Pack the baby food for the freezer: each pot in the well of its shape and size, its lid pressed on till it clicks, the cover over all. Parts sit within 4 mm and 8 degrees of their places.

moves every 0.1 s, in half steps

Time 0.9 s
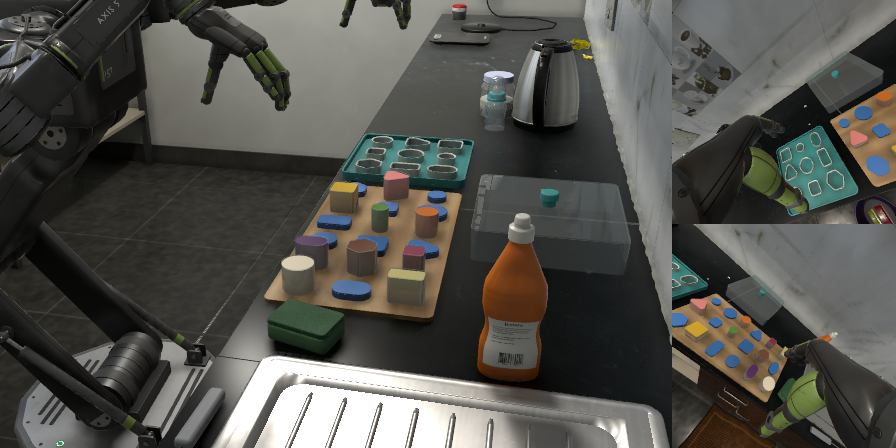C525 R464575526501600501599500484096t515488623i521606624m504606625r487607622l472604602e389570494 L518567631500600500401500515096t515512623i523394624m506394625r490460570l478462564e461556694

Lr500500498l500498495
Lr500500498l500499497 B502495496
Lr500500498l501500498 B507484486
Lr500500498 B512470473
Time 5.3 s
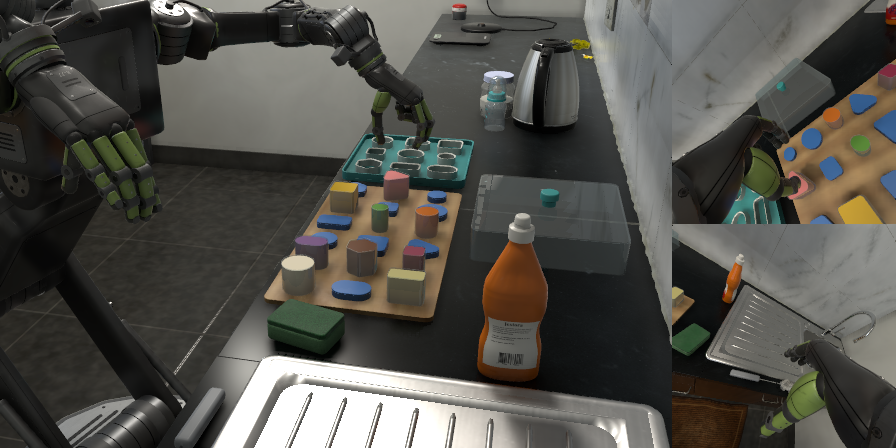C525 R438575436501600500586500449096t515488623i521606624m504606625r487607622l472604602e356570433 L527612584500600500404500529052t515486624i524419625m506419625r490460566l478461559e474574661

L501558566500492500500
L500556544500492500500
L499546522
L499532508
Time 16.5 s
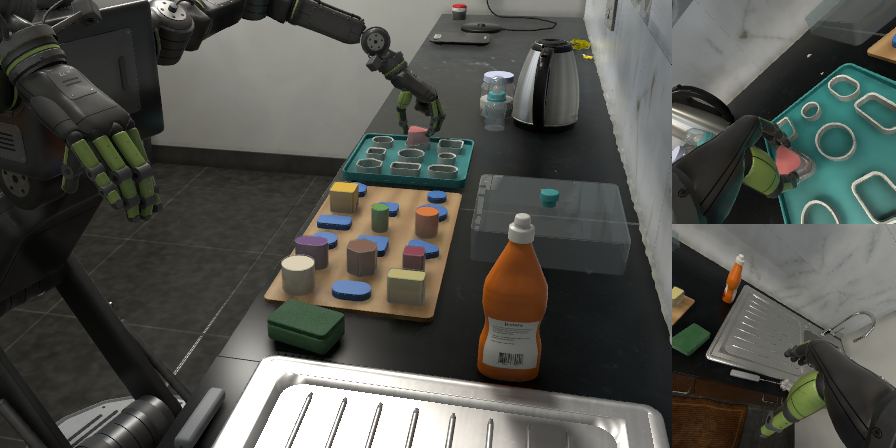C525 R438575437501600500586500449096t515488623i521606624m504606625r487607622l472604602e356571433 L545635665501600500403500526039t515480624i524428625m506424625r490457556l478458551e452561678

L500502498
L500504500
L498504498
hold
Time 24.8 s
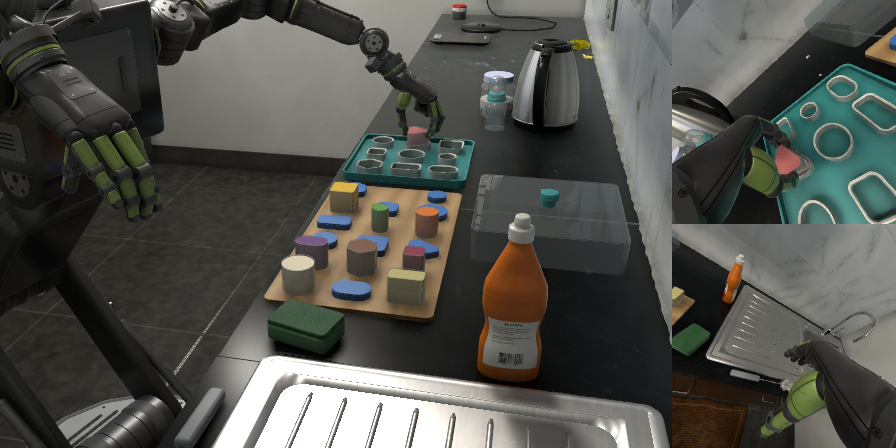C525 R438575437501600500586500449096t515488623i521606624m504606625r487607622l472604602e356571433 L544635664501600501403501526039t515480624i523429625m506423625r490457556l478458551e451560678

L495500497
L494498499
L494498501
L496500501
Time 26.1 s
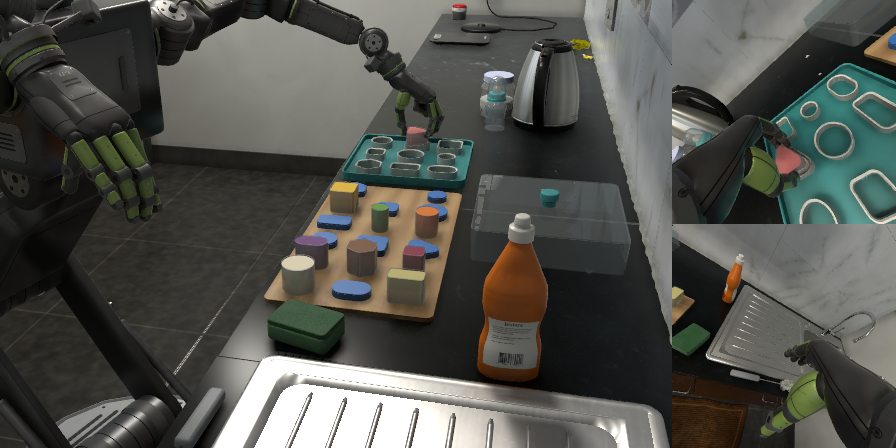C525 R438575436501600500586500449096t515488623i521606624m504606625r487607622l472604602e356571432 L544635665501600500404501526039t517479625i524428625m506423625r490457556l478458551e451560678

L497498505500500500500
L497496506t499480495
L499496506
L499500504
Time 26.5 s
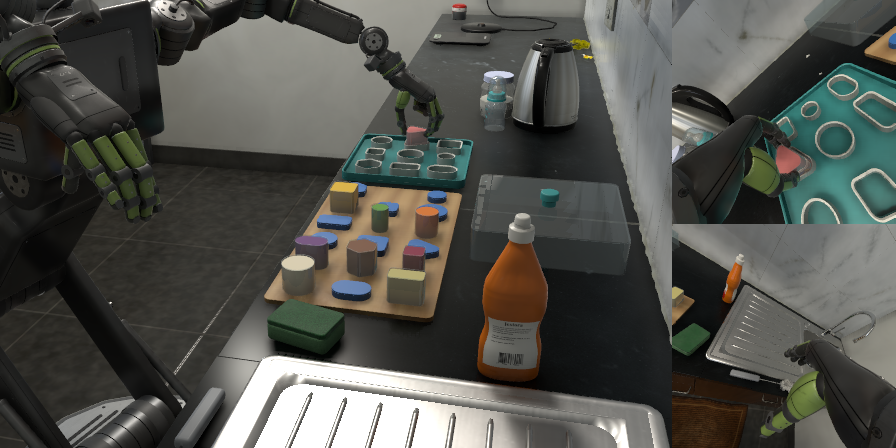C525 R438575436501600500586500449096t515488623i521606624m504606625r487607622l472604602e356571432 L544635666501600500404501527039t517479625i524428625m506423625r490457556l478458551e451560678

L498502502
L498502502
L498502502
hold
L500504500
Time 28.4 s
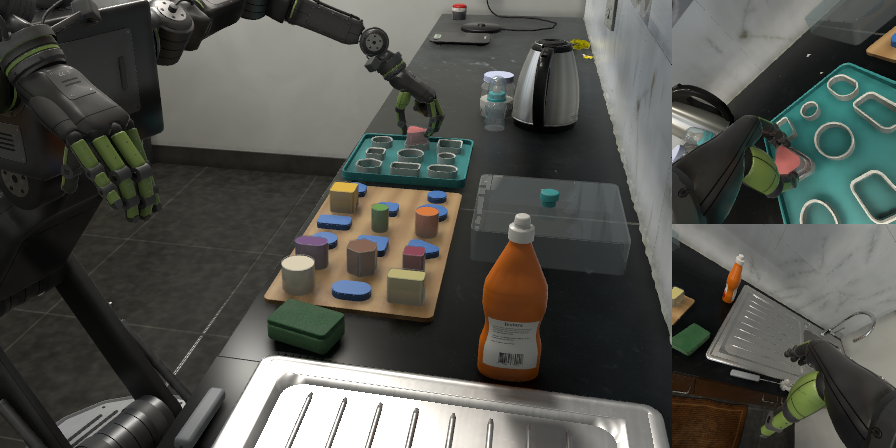C525 R437575436501600500586500449096t515488623i521606624m504606625r487607622l472604602e356571433 L544635666501600500403501526039t515480624i523429625m506423625r490457556l478458551e451560678

L502502500
L504500499
hold
L506500497
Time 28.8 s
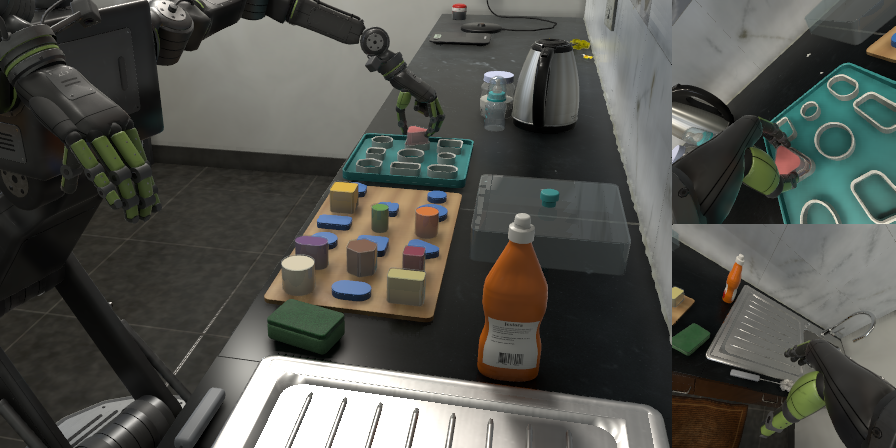C525 R437575436501600500586500449096t515488623i521606624m504606625r487607622l472604602e356571433 L544635666501600500404500526039t515480624i523429625m506423625r490457556l478458551e451561678

L508498497
hold
L504496497
L503496495
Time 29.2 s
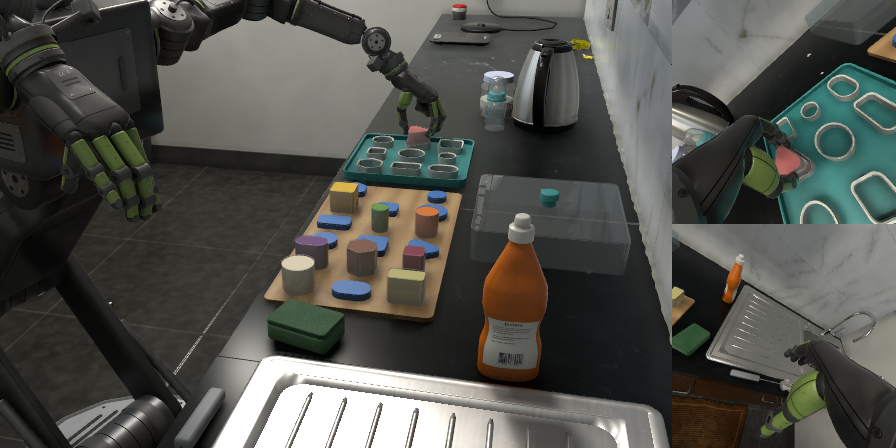C525 R437575436501600500586500449096t515488623i521606624m504606625r487607622l472604602e356571433 L545635666500600500404500526039t515480624i523429625m506424625r490457556l478458551e452561678

L505498495
L503500495
L502502498
L498502498
hold
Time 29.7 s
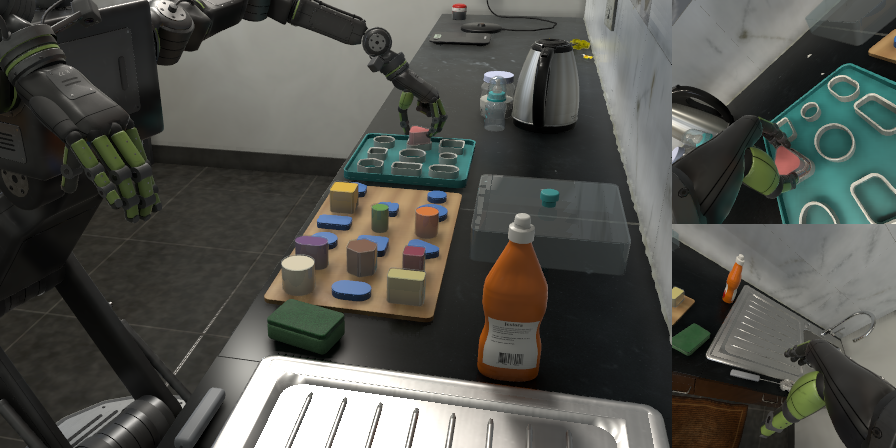C525 R437575436501600500586500449096t515488623i521606624m504606625r487607622l472604602e356571433 L545635665501600500404501526039t514480624i523429625m506423625r490457556l478458551e452561678

L498502498
L495500497
Lt502479495i499506498
hold
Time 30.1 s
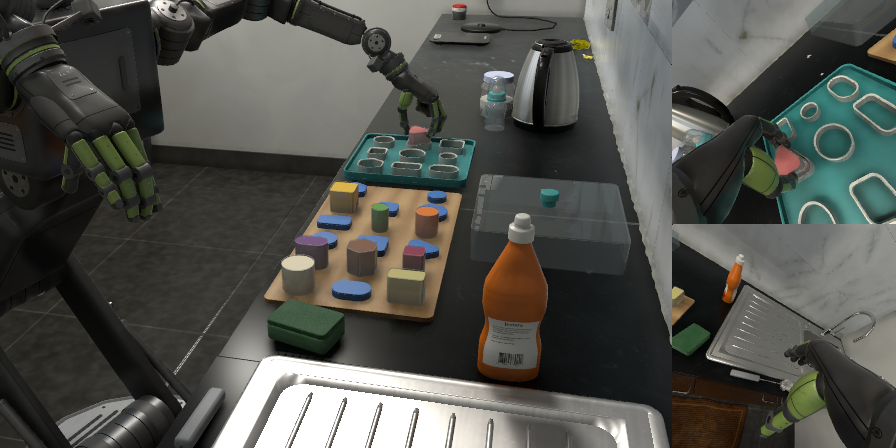C525 R438575437501600500586500449096t515488623i521606624m504606625r487607622l472604602e356571433 L545635665501600500404501526039t514480624i523429625m506423625r490457556l478458551e452561678

L495496497
L495496495
hold
hold
Lt502484497i499505499m500510498
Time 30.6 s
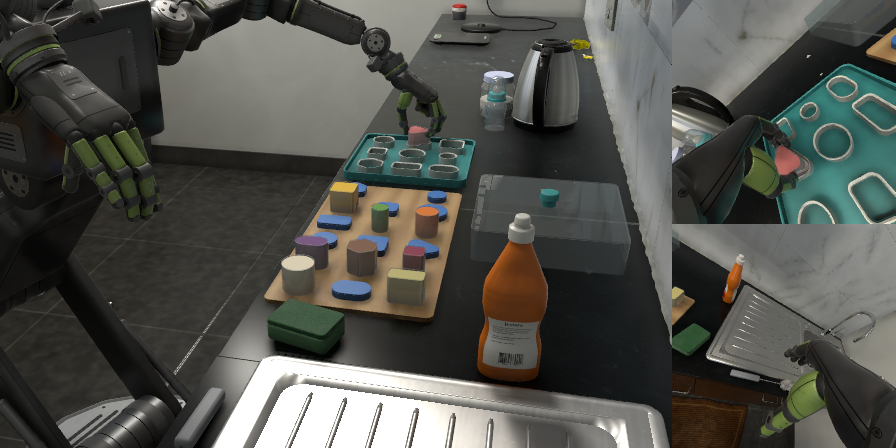C525 R438575437501600500586500449096t515488623i521606624m504606625r487607622l472604602e356571433 L545635665501600500404501526039t514480624i524429625m506423625r490457556l478458551e452561678

Lt501495500i500502500m500503500
Lt500501500i500499500m500499500
Lt500503500i500497500m500497500
Lt500503500i500496500m500497500
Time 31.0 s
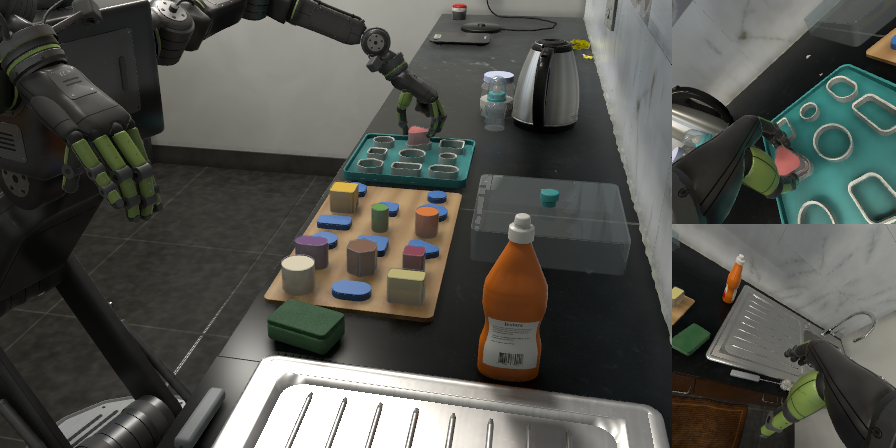C525 R438575437501600500586500449096t515488623i521606624m504606625r487607622l472604602e356571433 L545635664501600500404501526043t514482624i524428625m506421625r490457556l478458551e452561678

hold
Lt500502500i500497500r500501501l500501501
Lt501502500m501502500r500501502
Lt501501500i500498501r500502506l500501504
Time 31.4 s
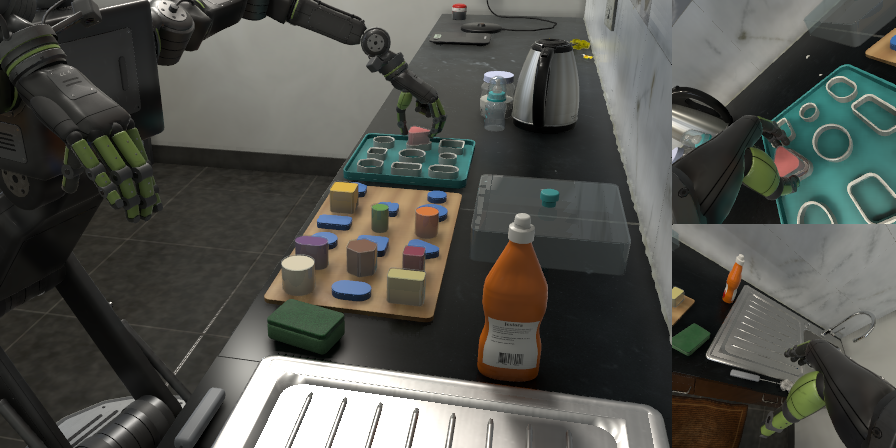C525 R438575436501600500586500449096t515488623i521606624m504606625r487607622l472604602e356571433 L545635664501600500404501526048t514485624i524423625m506420625r490458557l478459552e452561678

Li500498501r500501504l501501504
Li500499500l501502504
Lr500500502l501502503
Ll501501502
L498492500r500500502
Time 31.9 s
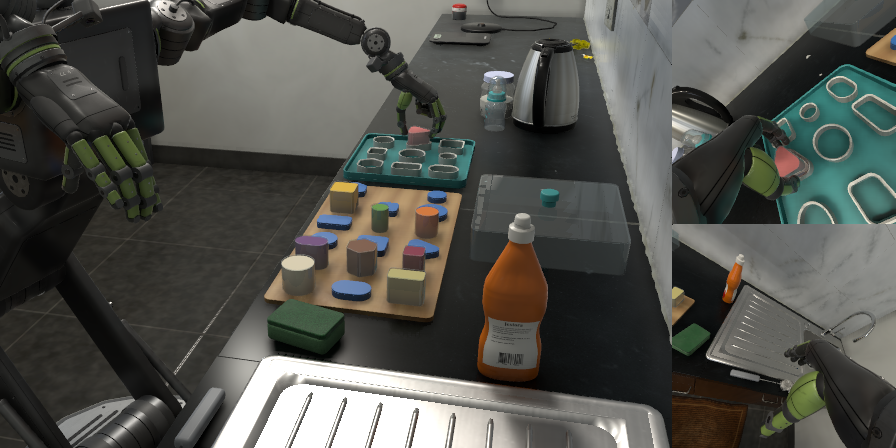C525 R438575436501600500586500449096t515488623i521606624m504606625r487607622l472604602e356571433 L545635664501600500404501526049t515485624i524422625m506421625r490459562l479462557e452561678

L498466500r500500502l500499501
L495440493
L479442463l500499501
L460460429t500503500i500496500m500497500r500501501l500500501
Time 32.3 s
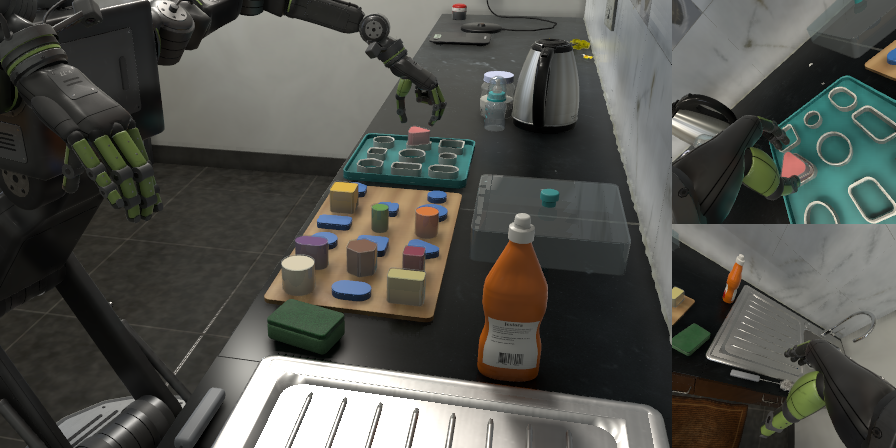C525 R438575437501600500586500449096t515488623i521606624m504606625r487607622l472604602e356571433 L543626661501600500404501526049t515485624i524422625m506421625r490459564l478461558e448558679

L449480408r500500501
L446492401r500500502l500500501
L447498398
L447498398500498502500
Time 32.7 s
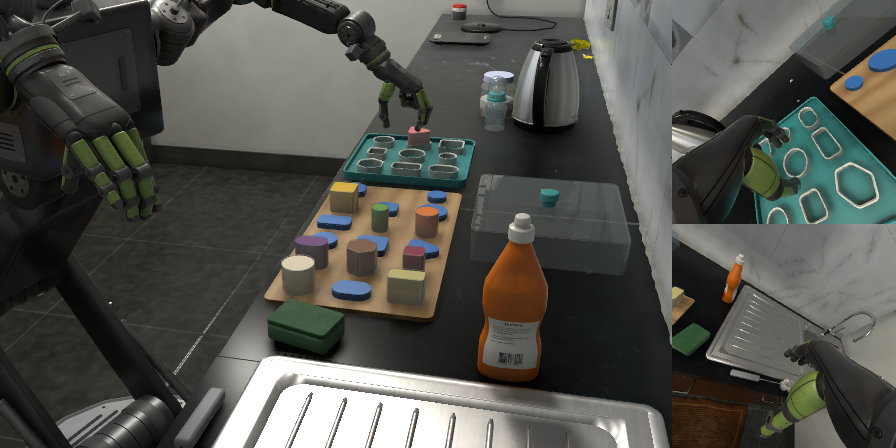C525 R437575436501600500586500449096t515488623i521606624m504606625r487607622l472604602e356571433 L534624644501600501404501527054t514488624i524418625m507419625r490459566l478461559e444553680

L447498398
L445498399
L445498397
L447498398
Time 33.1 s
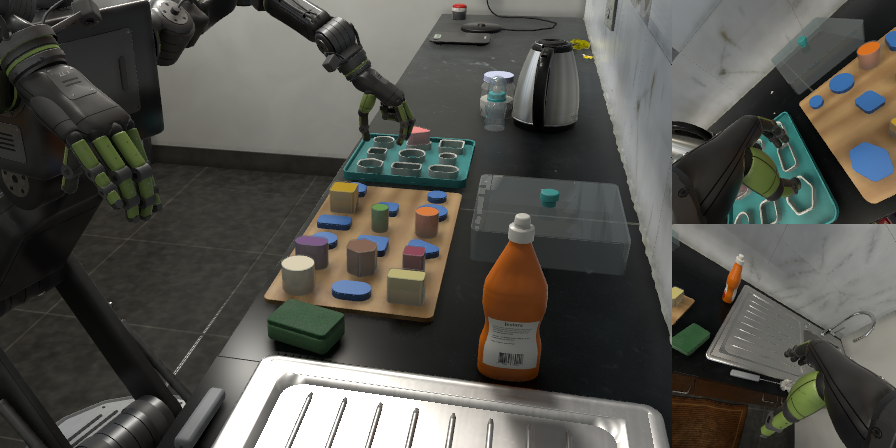C525 R438575436501600500586500449096t515488623i521606624m504606625r487607622l472604602e356571433 L521624619501600501403500526055t514488624i524418625m507418625r490459566l478461559e447554679

L447498398498498500500
L447498398
L447500398500498502500
L448500402
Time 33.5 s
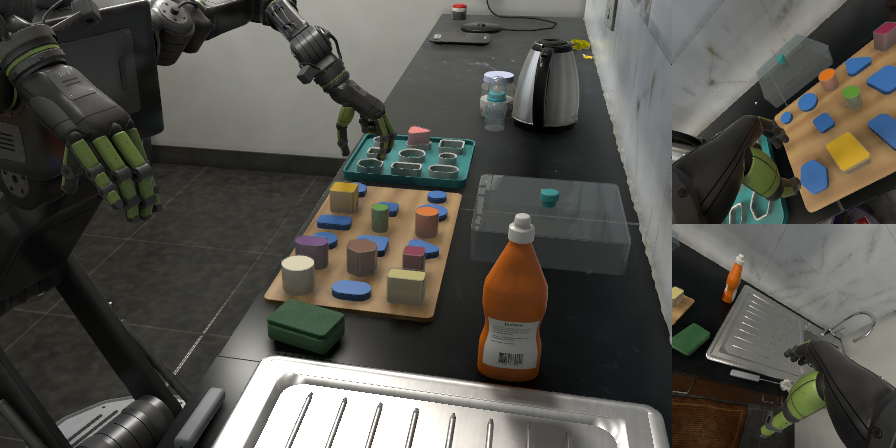C525 R437575436501600500586500449096t515488623i521606624m504606625r487607622l472604602e356571433 L510624597501600501403500524055t514488624i524418625m507418625r490459566l478461559e459565674

L454502414
L462504431e558552450
L473510453
L484512472
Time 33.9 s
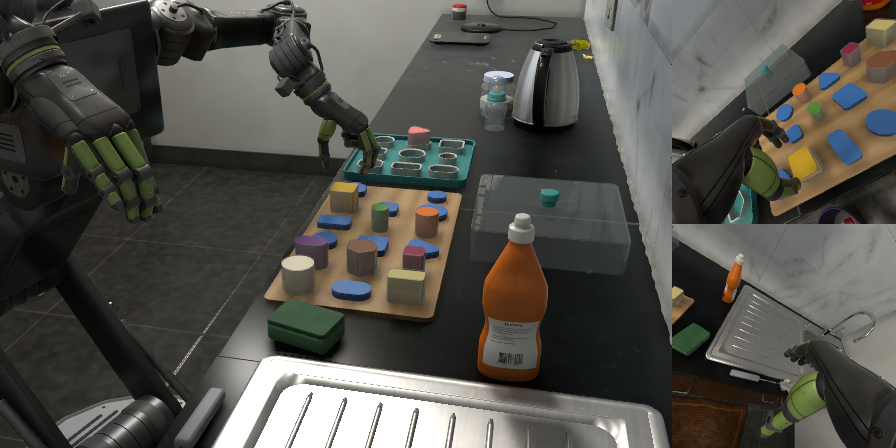C525 R438575436501600500586500449096t515488623i521606624m504606625r487607622l472604602e356571433 L502625582500600501403500524055t514488624i524418625m507418625r490459566l478461559e471576664

L490510487
hold
hold
hold
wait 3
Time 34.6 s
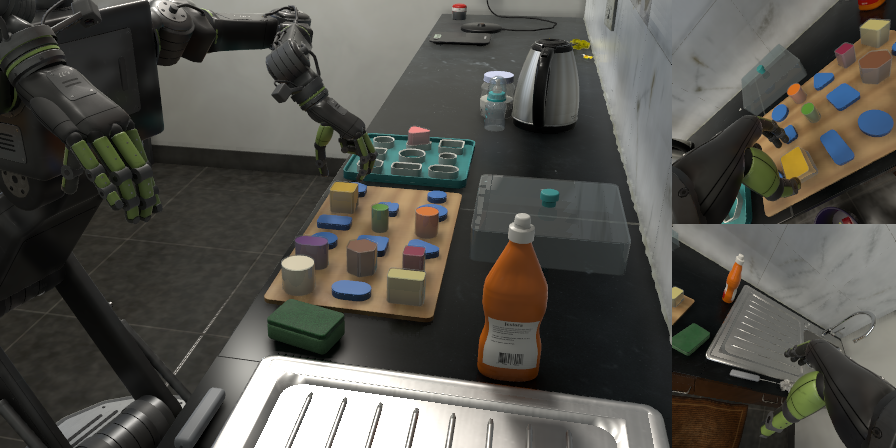C525 R438575436501600500586500449096t515488623i521606624m504606625r487607622l472604602e356571433 L501626580500600501403500524055t514488624i524418625m507418625r490459566l478461559e472578663

L498500502
hold
L498498502
hold
L500500500
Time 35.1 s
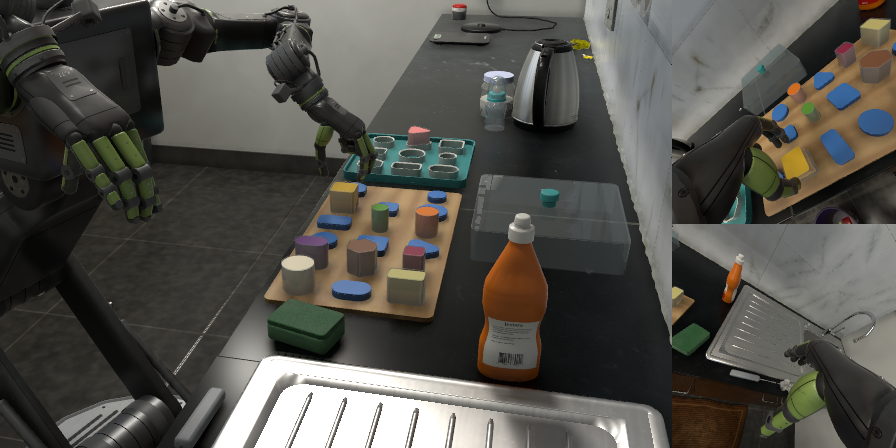C525 R438575436501600500586500449096t515488623i521606624m504606625r487607622l472604602e356571433 L501627580500600501403500524055t514488624i524418625m507418625r490459566l478461559e472578663

L500510502
L498522502500498500500
L498530502
L498532500
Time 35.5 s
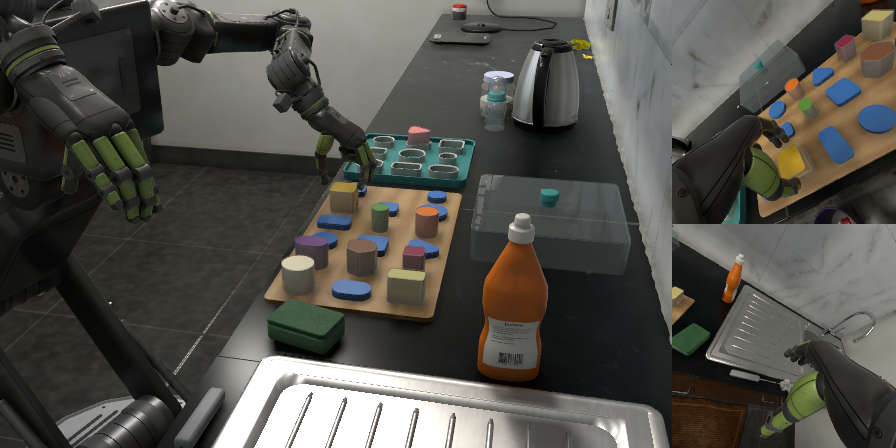C525 R438575436501600500586500449096t515488623i521606624m504606625r487607622l472604602e356571433 L501632580500600501403500523055t514488624i524418625m507418625r490459566l478461559e472579663

L498526502
L500516502
hold
L498500500
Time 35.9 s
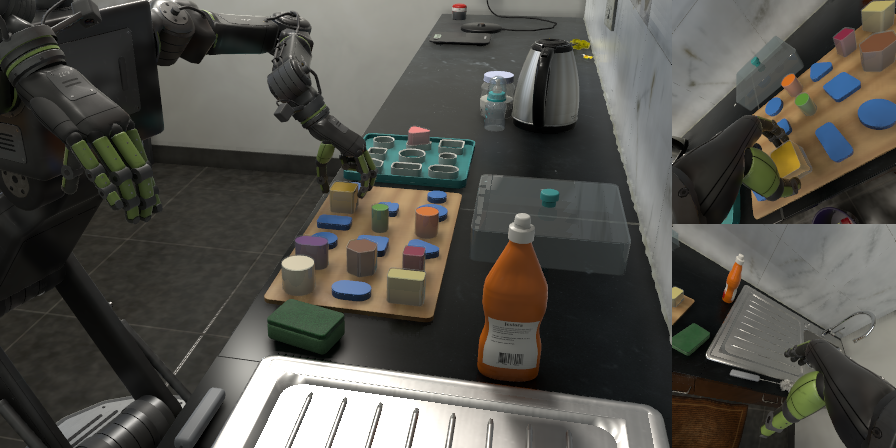C525 R438575436501600500586500449096t515488623i521606624m504606625r487607622l472604602e356571433 L501635580500600501403500523055t514488624i524418625m507418625r490459566l478461559e472580663

hold
Lt501488500i500512500m500512500
Lt501494499i500503500m500503499r500500499l501500500
Lt500496500i500503500m500503500r500501500
Lt500494499i499502500m500503499
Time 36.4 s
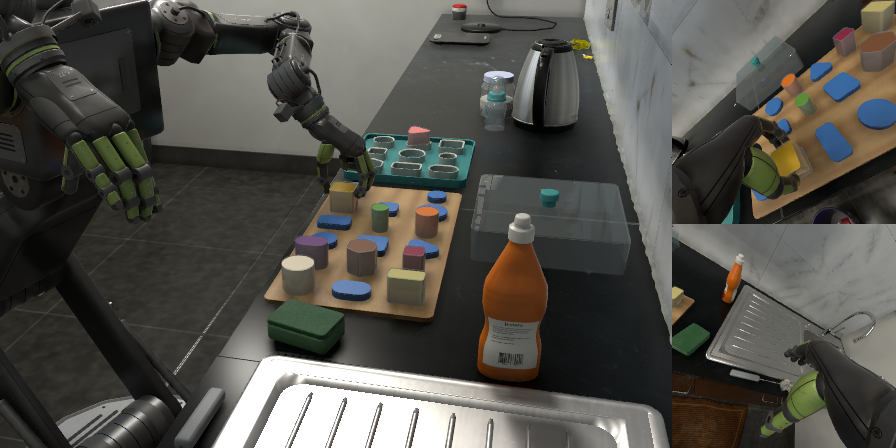C525 R438575436501600500586500449096t515488623i521606624m504606625r487607622l472604602e356571433 L501635580500600501403500523046t515484624i524423625m507423625r490460566l479461559e472580663

Lt501486498i499508499m499509498r500500497l500500498
Lt502478496i499511498m499512497r500500497
L498484502t502478495i499511498r500500497l501500497
L501458504i499511498m500511497r500500497
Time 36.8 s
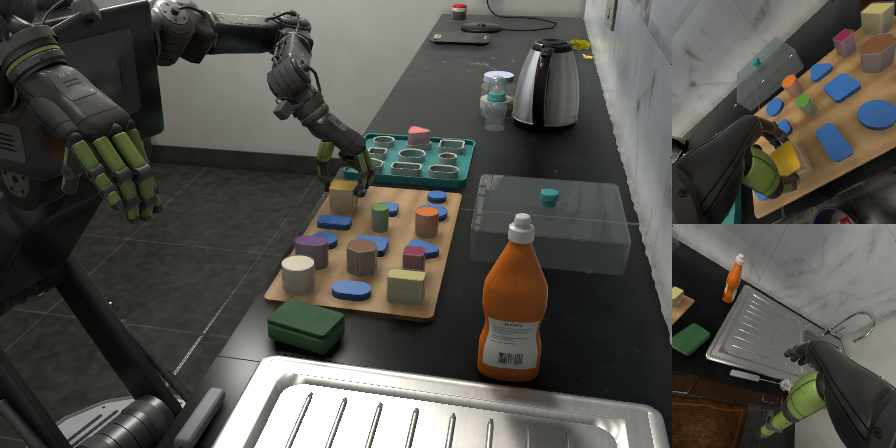C525 R438575436501600500586500449096t515488623i521606624m504606625r487607622l472604602e356571433 L501633581500600501403500523043t515482624i524424625m506424625r490460563l479461557e472580663

L515440520t501478495l501499498
L537438549r500500497l500500498
L555450573r500500497l500500498
L563464586
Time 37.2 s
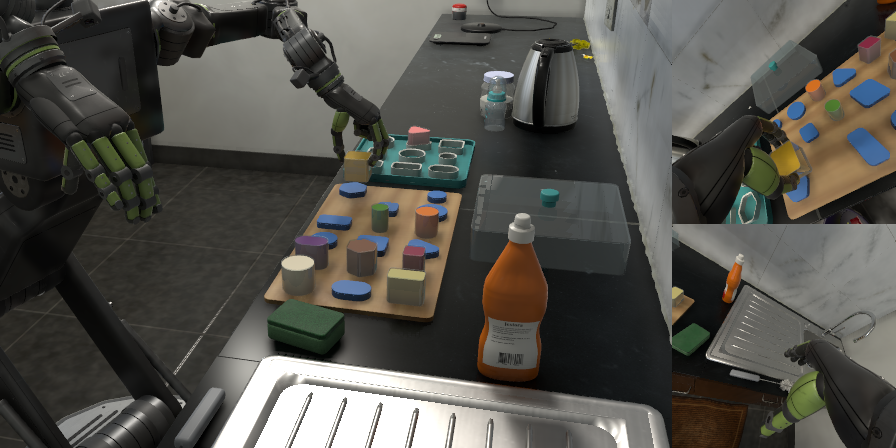C525 R438575436501600500586500449096t515488623i521606624m504606625r487607622l472604602e356571433 L510622592500600501403500523043t515482624i524424625m506424625r490460559l479460554e465571670

L567478590r500499497l500499498
L569488589
L569494589
L567496592r500499499l500499499
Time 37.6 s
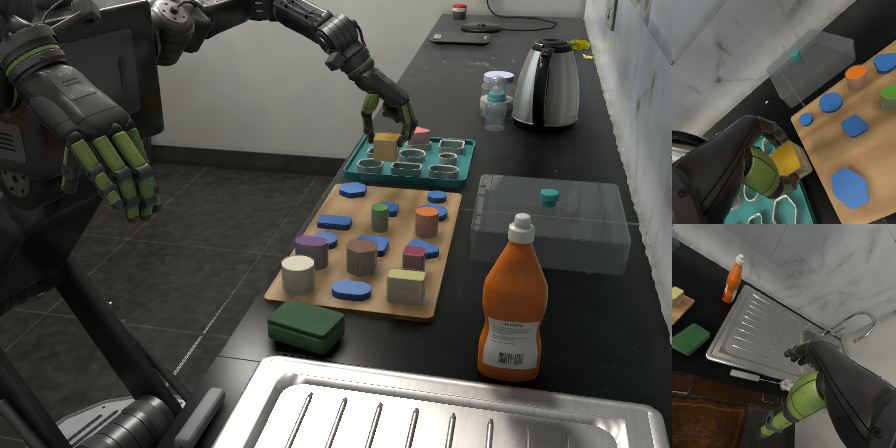C525 R438575436501600500586500449096t515488623i521606624m504606625r487607622l472604602e356571433 L525620611499600501403499524043t515482624i524424625m506424625r490459557l479459552e455562676

L569496591
L569498591
L567498592r499498499
L567496590
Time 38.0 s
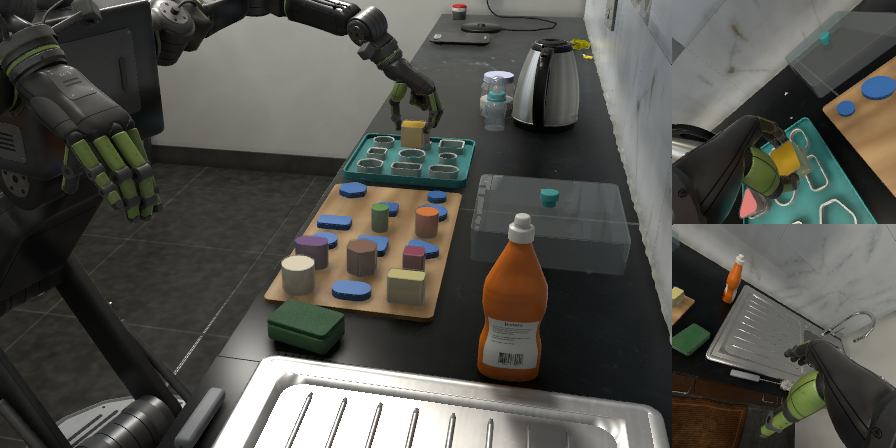C525 R438575436501600500586500449096t515488623i521606624m504606625r487607622l472604602e356571433 L540620631499600501403499523043t515482624i524424625m506424625r490458556l478458551e453559677

L569496589
L569496589502502498500
L567496590
L569496591
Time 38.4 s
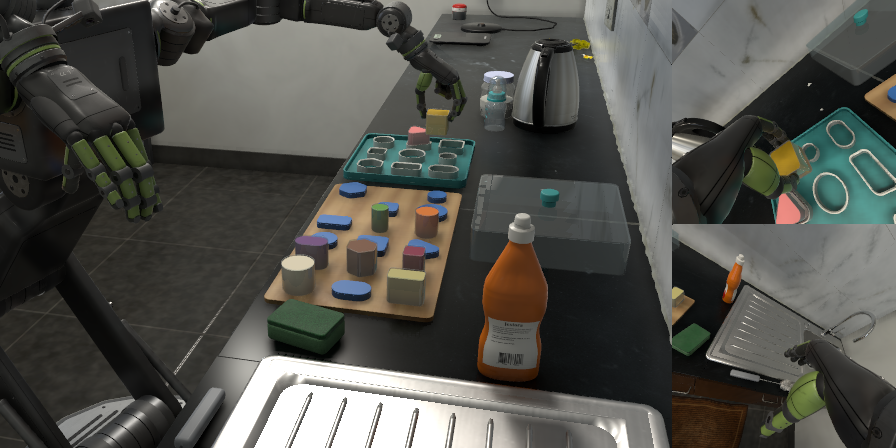C525 R438575436501600500586500449096t515488623i521606624m504606625r487607622l472604602e356571433 L555620650500600501403499524043t515482624i524424625m506424625r490457556l478458551e458564675

L559510577
L540532555
L521540531
L506536513
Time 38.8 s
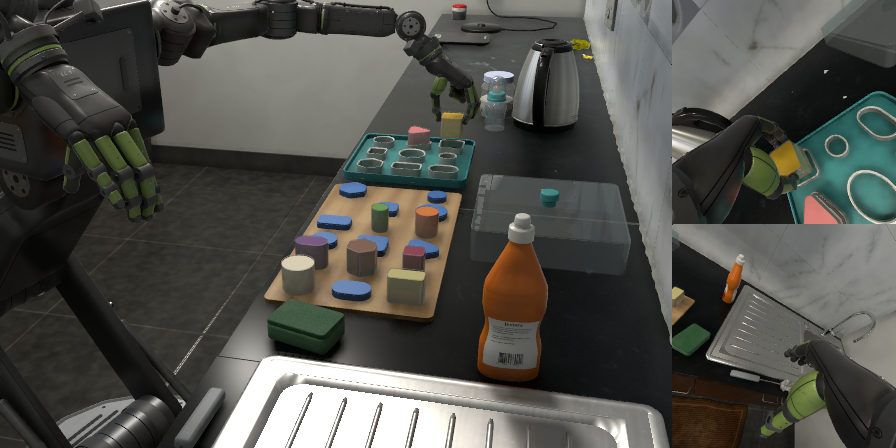C525 R438575437501600500586500449096t515488623i521606624m504606625r487607622l472604602e356571433 L563627661500600501403499524043t515482624i524424625m506424625r490457556l478458551e465571670

L498522502
L498508498
hold
hold
Lt500478495
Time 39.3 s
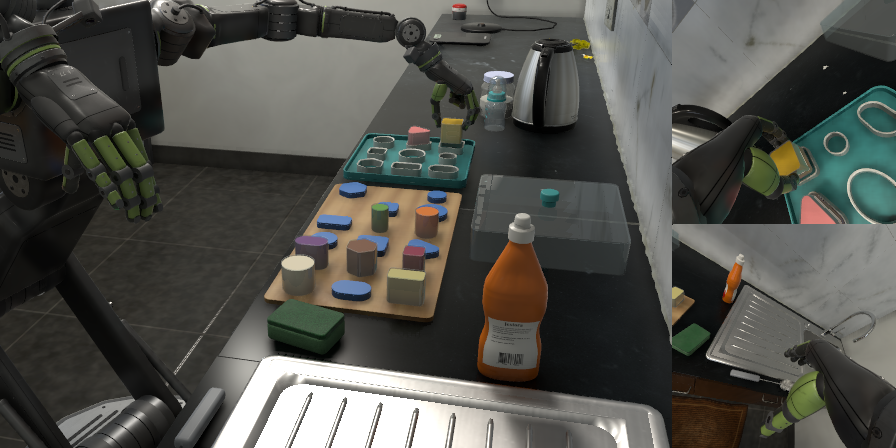C525 R438575436501600500586500449096t515488623i521606624m504606625r487607622l472604602e356571433 L563629661500600501403500524043t515482624i524424625m506424625r490457556l478458551e466572669

hold
L496494499
hold
L496494499
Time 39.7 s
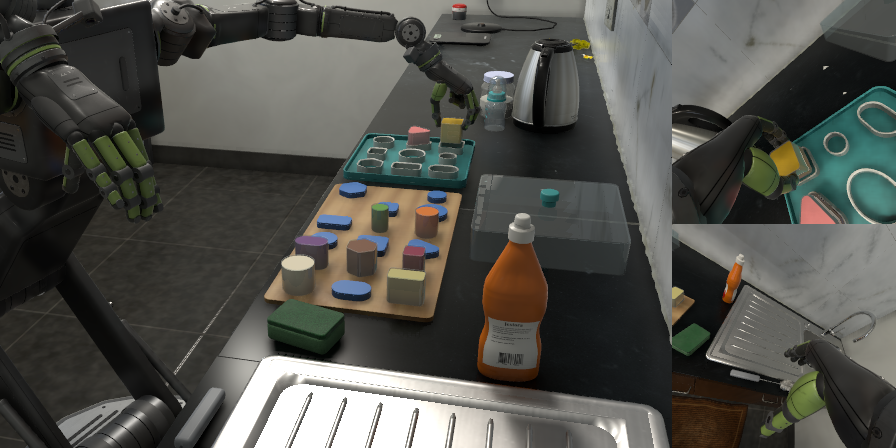C525 R438575436501600500586500449096t515488623i521606624m504606625r487607622l472604602e356571433 L563629661500600501403500524043t514482624i524424625m506424625r490457556l478458551e466572669

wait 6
L498498498
L498502498498498500500
L498506500
L498508500500498500500
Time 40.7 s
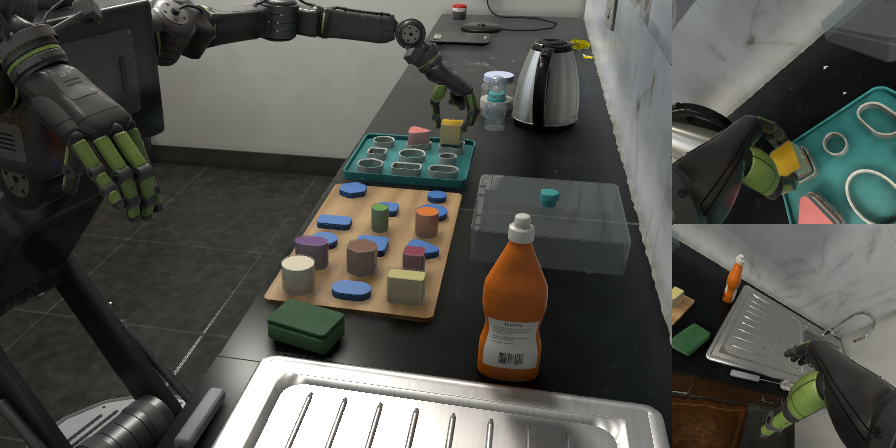C525 R438575436501600500586500449096t515488623i521606624m504606625r487607622l472604602e356571433 L563630660500600500403500523043t514482624i524424625m506424625r490457556l478458551e466572669

L498508500
L498508498
L498508500
L498508500t502478495
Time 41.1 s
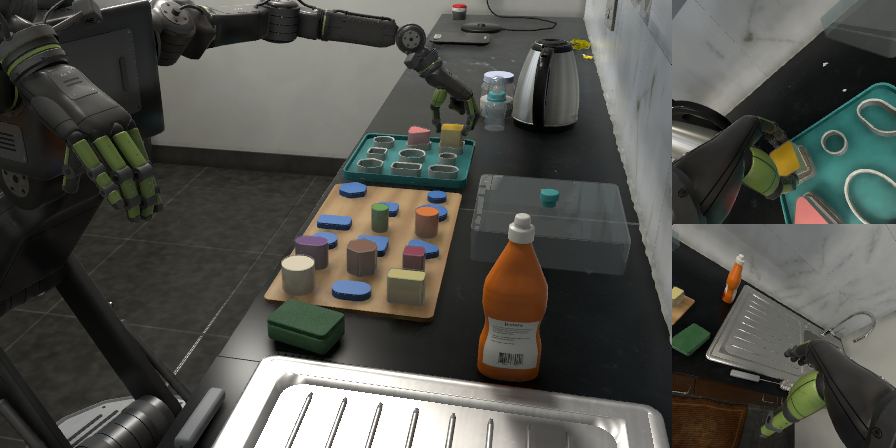C525 R438575436501600500586500449096t515488623i521606624m504606625r487607622l472604602e356571433 L563633660500600501403499523043t514482624i524424625m506424625r490457556l478458551e466573669

L498508500
L496506499
L496506499t501487498i500507499m500507499
Lt500498500i500501500m500501500
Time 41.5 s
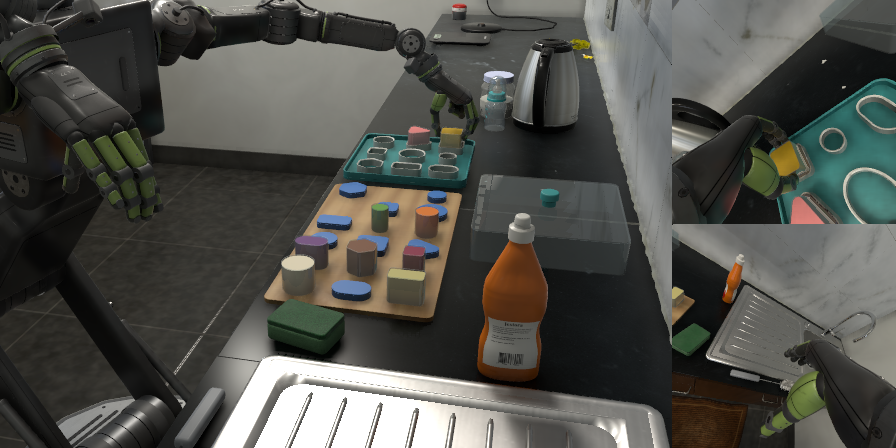C525 R438575436501600500586500449096t515488623i521606624m504606625r487607622l472604602e356571433 L563635661500600501403500523043t514482624i524424625m506424625r490457556l478458551e466573668

Lt500502500i500498500m500498500
Lt500503500i500496500m500496500
hold
Lt500502500i500499500m500499500
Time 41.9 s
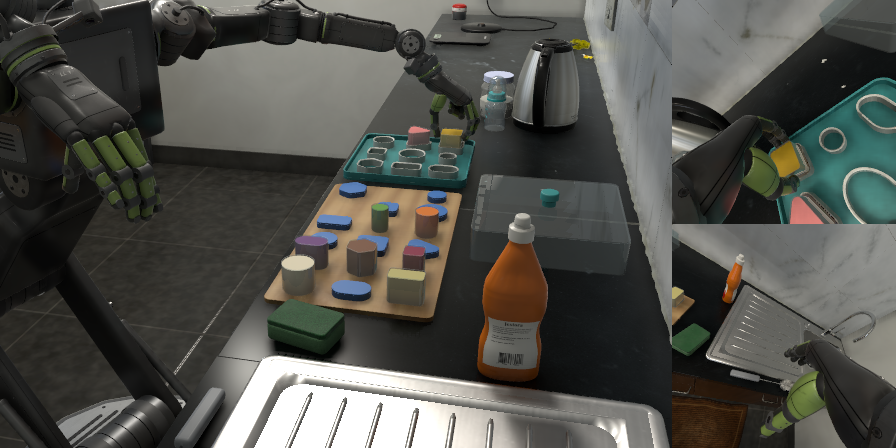C525 R438575436501600500586500449096t515488623i521606624m504606625r487607622l472604602e356571433 L563635660500600501403500523050t514485624i524420625m506420626r490457556l478458551e467573668

Lr500501504l500501502
Lt501501500l501503503
Lr501503504l501502505
Lr500501505l500501503
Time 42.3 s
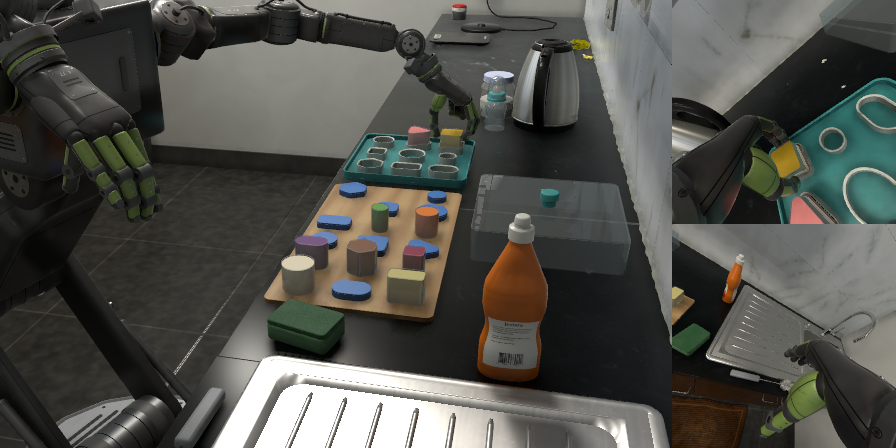C525 R438575436501600500586500449096t515488623i521606624m504606625r487607622l472604602e356571433 L563635660500600501403500523051t515486624i524421625m506420626r490459560l479461555e466573668

Lr500501505l500500502
L498486500r500500504l500500502
L498456498
L494438485l501500502
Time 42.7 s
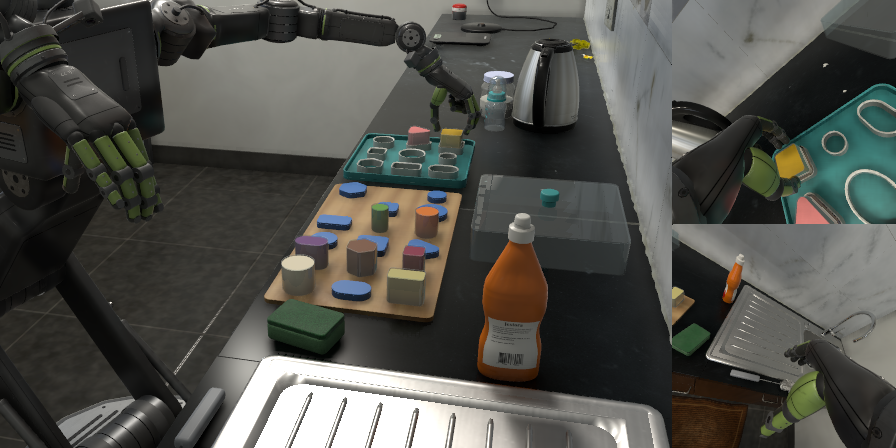C525 R438575437501600500586500449096t515488623i521606624m504606625r487607622l472604602e356571433 L563632660500600501403500523051t515486624i524421625m506420626r490460565l478461558e466572669

L485446452r500500501
L479466420t500498500i500501500m500502500
L475484405t501493499i500503500m500504499r500500499
L473494397t500498500i500501500m500501500r499500500l500500501
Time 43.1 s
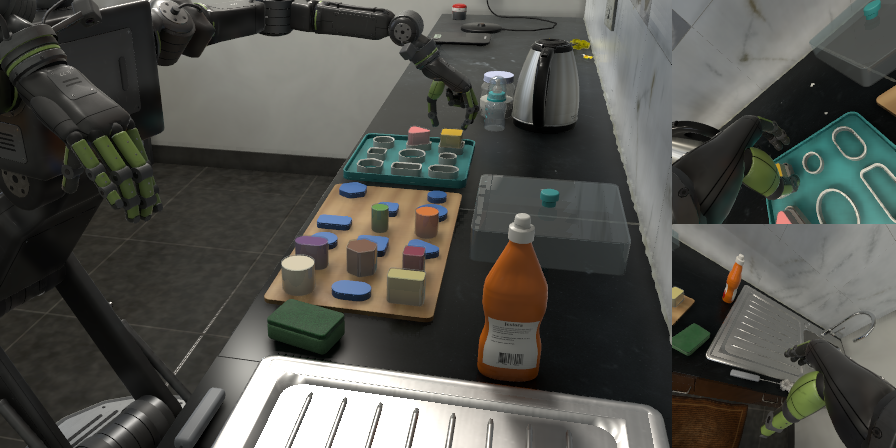C525 R438575436501600500586500449096t515488623i521606624m504606625r487607622l472604602e356571433 L559624643500600501403500523045t515482624i524423625m506423625r490460566l479461559e464569671

L473498395r499500500
L473498395r500500501
L473496395t500501500e518510487
L473496397e524512481
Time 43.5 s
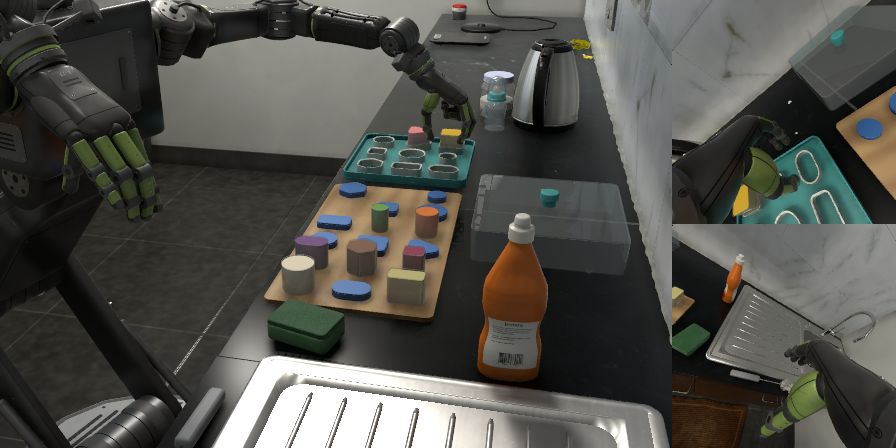C525 R438575436501600500586500449096t515488623i521606624m504606625r487607622l472604602e356571433 L554624621500600501403500523047t515484624i524422625m506422626r490460566l479461560e466571669

L473496395e527518476
L471498395e532522469
L471498397500502500500e533524465
L472498399e537526459
